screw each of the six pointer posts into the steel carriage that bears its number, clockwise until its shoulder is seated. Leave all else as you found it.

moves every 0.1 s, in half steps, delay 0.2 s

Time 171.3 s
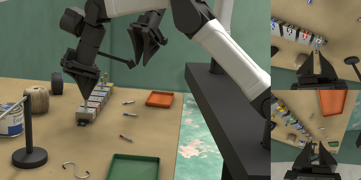C518 R508579556468579448583497444024 L469596521468595503502504400018

L501498503491628505500
L501494507493626506500
L501492507493622506500
L502494505491604505511
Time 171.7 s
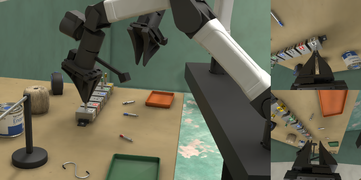C518 R508579556468579448583497444024 L470598520475595519433497426007

L501496503494528504500
L498498499497448501500
L499502497505396498500
L500498500507380499500
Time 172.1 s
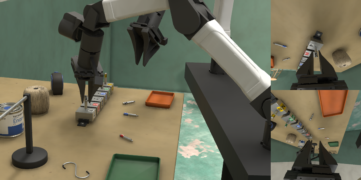C518 R508579556468579448583497444024 L470598521483595525409494459018

L504494502510374498500
L500484500509372500500
L500484500509376500500
L497484501509396500482
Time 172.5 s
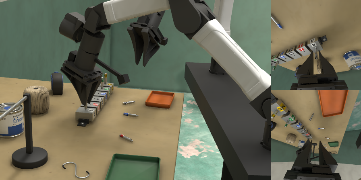C518 R508579556468579448583497444024 L470599520470595507477500403018

L495494507506474502500
L499504508498556504500
L497504507496606505500
L497504507497620503500
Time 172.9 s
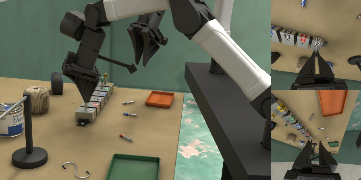C518 R508579556468579448583497444024 L471597520469595499509502400007

L498500510495626502500
L499496513494626504500
L498496510495624507500
L498496510495606507511
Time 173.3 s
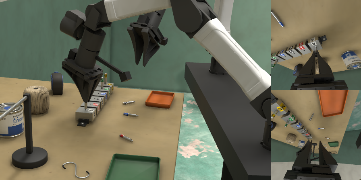C518 R508579556468579448583497444024 L470597520477595520426496433007

L499498508496530505500
L498502504499448502500
L497504501505394498500
L501500498508378497500
